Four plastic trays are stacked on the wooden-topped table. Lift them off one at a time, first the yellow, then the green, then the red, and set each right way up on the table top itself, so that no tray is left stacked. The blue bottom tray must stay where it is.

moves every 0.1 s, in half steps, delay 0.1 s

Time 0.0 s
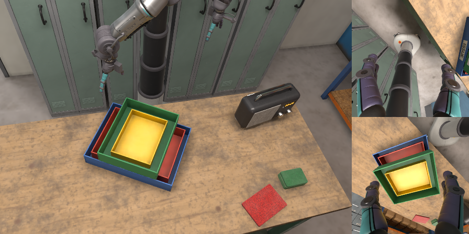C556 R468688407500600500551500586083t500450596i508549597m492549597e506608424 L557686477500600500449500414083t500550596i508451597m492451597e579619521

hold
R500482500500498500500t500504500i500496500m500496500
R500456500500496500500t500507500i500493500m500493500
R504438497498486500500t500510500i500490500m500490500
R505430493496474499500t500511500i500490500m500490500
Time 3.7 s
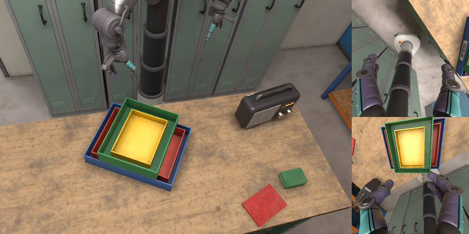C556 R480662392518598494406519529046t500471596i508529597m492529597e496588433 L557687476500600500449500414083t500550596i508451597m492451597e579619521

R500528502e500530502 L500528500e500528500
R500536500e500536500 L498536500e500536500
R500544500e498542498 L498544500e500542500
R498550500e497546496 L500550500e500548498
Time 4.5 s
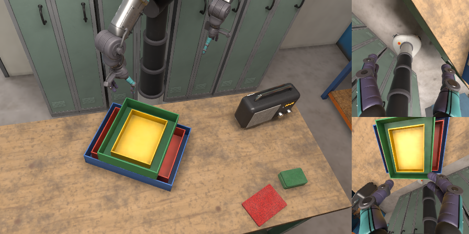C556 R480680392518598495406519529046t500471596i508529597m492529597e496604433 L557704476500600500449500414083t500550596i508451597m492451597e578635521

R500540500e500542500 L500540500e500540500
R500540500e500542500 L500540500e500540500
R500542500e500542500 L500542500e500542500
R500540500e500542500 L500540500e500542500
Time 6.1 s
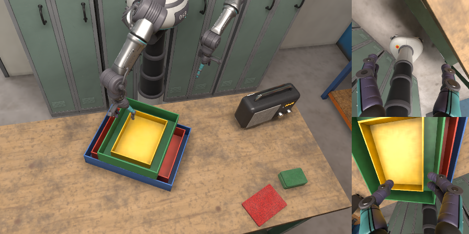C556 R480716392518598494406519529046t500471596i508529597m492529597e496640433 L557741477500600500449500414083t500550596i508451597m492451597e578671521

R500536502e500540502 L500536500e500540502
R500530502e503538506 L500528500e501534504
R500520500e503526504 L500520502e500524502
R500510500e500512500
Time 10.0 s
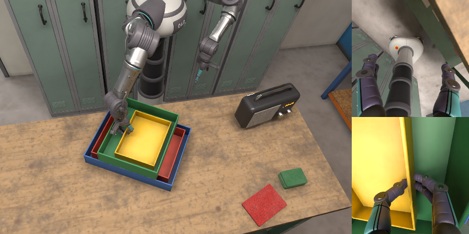C556 R480742392519598494406520529004t500494596i508509597m492509597e492659426 L557749477500600500449500414083t500550596i508451597m492451597e579681521

Rt500507496i500494497m500494497
Rt500519488i500485492m500485492
Rt500527477i500478485m500478485
Rt500528475i500477484m500477484
Ri500477485
R498496502m500478486
R494488503497500492500
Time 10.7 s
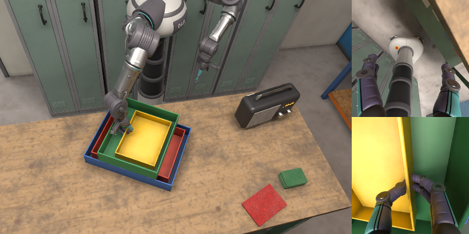C556 R480742392519598494406519529000t500496595i508505596m492505596e492659426 L557749477500600500449500414083t500550596i508451597m492451597e579681521

R490478503496500486500
R482462505
R481448507
R485438506
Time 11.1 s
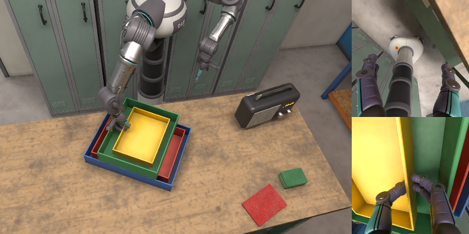C556 R478736392524597493408525529000t500496596i508505596m492505596e489656428 L557749476500600500449500414083t500550596i508451597m492451597e579681521

R490436503
R496444503
R500460502
R500480500
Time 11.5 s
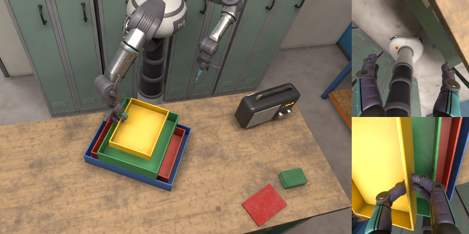C556 R476724393524597493408525529000t500496596i508505596m492505596e491650433 L557749477500600500449500414083t500550596i508451597m492451597e579681521

hold
hold
R500498500
R496498501498502498500
R482498501498508498500
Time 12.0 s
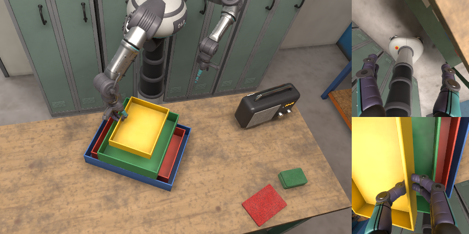C556 R476723393524597493408525529000t500496596i508505596m492505596e492649434 L557749476500600500449500414083t500550596i508451597m492451597e579681521

R464500501500516498500
R442500502500524500500
R424498503500530500500
R414498504500534498500
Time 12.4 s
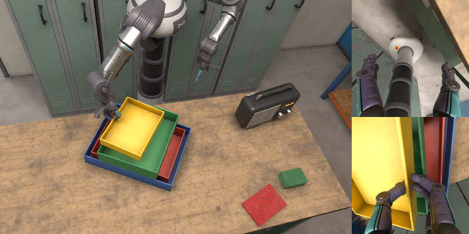C556 R468723393524597490412526539000t500496596i508505596m492505596e488650433 L557749476500600500449500414083t500550596i508451597m492451597e579681521

R410500509500536498500
R409500513498538500500e463520485
R407500516498538500500e465524485
R406500520500536500500e463530481
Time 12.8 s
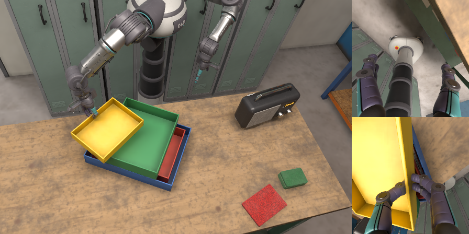C556 R449723395521596483425527561000t500496596i508505596m492505596e479653430 L557749477500600500449500414083t500550596i508451597m492451597e579681521

R406500522500536498500e459534484
R407504526498536500500e457540484
R409514529498536500500e457550482
R412528531500536500500e451558483
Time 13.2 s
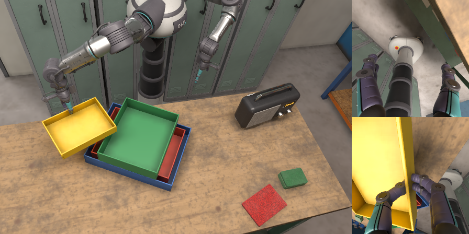C556 R431723398516596479442527577000t500496596i508505596m492505596e470660426 L557749476500600500449500414083t500550596i508451597m492451597e579681521

R418542532500534498500e448568487
R430558530498530500500e449570493
R443572526498524500500e456568500
R458580520500516500500
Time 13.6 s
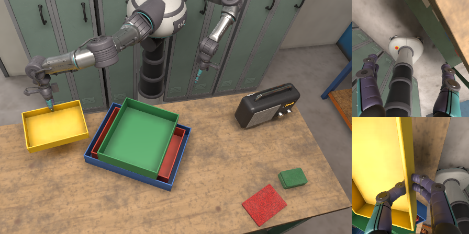C556 R411732406510596475467527590000t500496596i508505596m492505596e459675423 L557749476500600500449500414083t500550596i508451597m492451597e579681521

R472580514500510500500
R485572508498508500500
R493562505
R497552505
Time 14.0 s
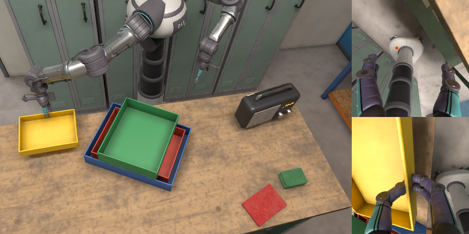C556 R404750409507596474476527593000t500496596i508505596m492505596e452687425 L557749476500600500449500414083t500550596i508451597m492451597e579681521

R498542502
R500530500
R502518500
hold
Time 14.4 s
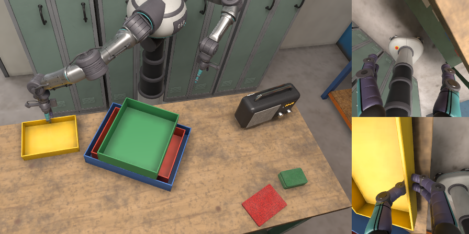C556 R403759409507596473476528593000t500496596i508505596m492505596e449692426 L557749477500600500449500414083t500550596i508451597m492451597e579681521

R500504500t500528475i500478487
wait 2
Rt500522484i500484492m500484492
Rt500507496i500495498m500495498
Rt500499500i500501500m500501500
hold
Ri500501500m500501500
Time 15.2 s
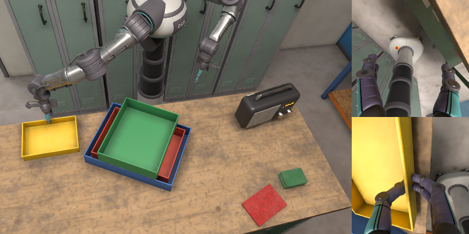C556 R403760410507596473476528593001t500494596i508506596m492506596e449692426 L557749477500600500449500414083t500550596i508451597m492451597e579681521

Rt500500499i500501500m500501500
Rt500497499i500503500m500503500
Rt500492499i500508500m500508500
Rt500488500i500512500m500512500
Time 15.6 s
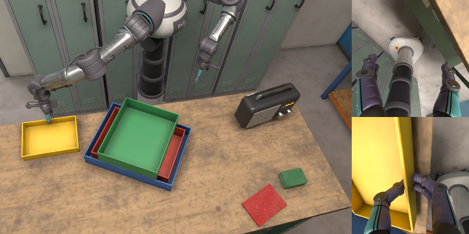C556 R403760409507596473476528593004t500492596i508508596m492508596e449693426 L557749477500600500449500414083t500550596i508451597m492451597e579681521

Rt500491501i500508501m500508501
Rt500495501
R500500500
R500494500
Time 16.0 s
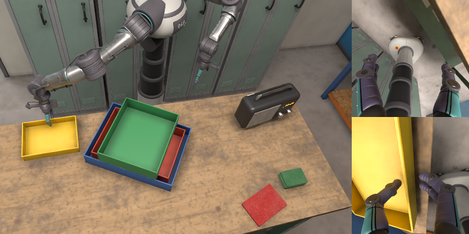C556 R403760409507596473476528593024t500482596i508517597m492517597e449693426 L557749477500600500449500414083t500550596i508451597m492451597e579681521

R500474502
R500450500
R502428500
R508414497502498500500
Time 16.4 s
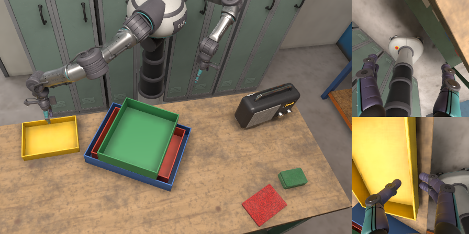C556 R403753409507596473476528593025t500482596i508518597m492518597e450690425 L557749477500600500449500414083t500550596i508451597m492451597e579681521

R521412491502490498500
R536418485501482494500e531448493
R553428478501476492500
R565440474503470492500
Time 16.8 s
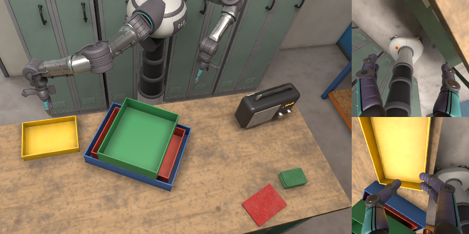C556 R409735407512596475468528591025t500482596i508518597m492518597e456680423 L557749477500600500449500414083t500550596i508451597m492451597e579681521

R573454473503468490500
R575466475503466490500
R577474477503466490500
R578478479504466489500
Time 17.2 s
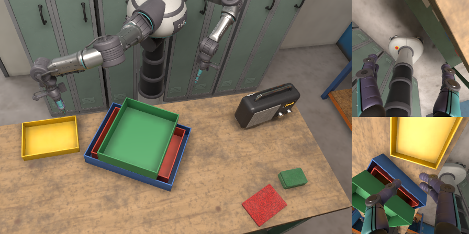C556 R425725401524595481449529581025t500482596i508518597m492518597e466670422 L557749477500600500449500414083t500550596i508451597m492451597e579681521

R576482481504466489500
R575488485503466490500
R575490487503466490500
R575492489503466490500
